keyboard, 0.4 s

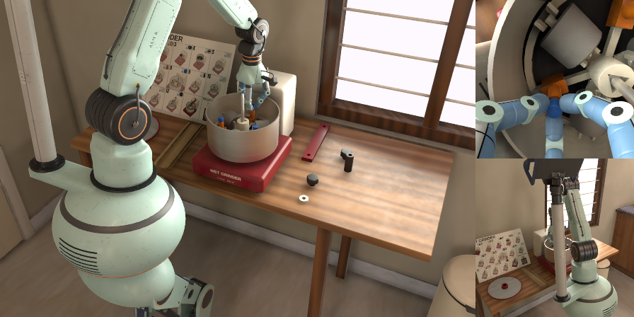R 31 790 1309, 0 100 -1, -97 0 -24, 12, tips 0 -15 145, 12 7 145, -12 7 145. Base. Camera 979, -1 61 79, 100 2 0

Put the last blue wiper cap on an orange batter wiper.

> f1 x12
